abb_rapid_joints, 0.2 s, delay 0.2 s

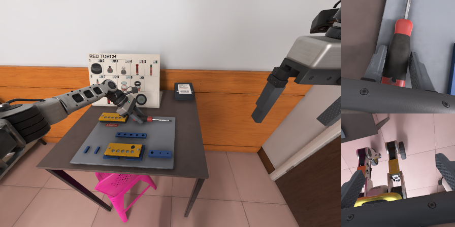R joints 129 57 -92 123 -55 103 -110, 301 -205 313, 0 0 -100, 0 -100 0, 110. L joints 72 33 -82 50 115 -71 -82, 575 186 29, 1 -58 -82, -100 -1 0, 35. Torso joints 380. Base. Camera 124 5 462, 75 5 -66, 6 -100 0
T_ROB_R: MoveAbsJ [128.8,57.0,-92.2,123.2,-55.1,103.1,-110.0], vmax, fine, tool0;
T_ROB_R: g_MoveTo 110.0;
T_ROB_L: MoveAbsJ [72.1,33.1,-81.6,50.0,115.0,-71.3,-82.2], vmax, fine, tool0;
T_ROB_L: g_MoveTo 34.9;
Set_torso [380.3];
Set_base [0.0,0.0,0.0];

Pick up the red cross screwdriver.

T_ROB_L: MoveAbsJ [72.8,33.7,-81.4,51.2,114.8,-71.8,-81.2], vmax, fine, tool0;
T_ROB_L: g_MoveTo 0.0;
Set_base [-0.3,0.0,0.0];
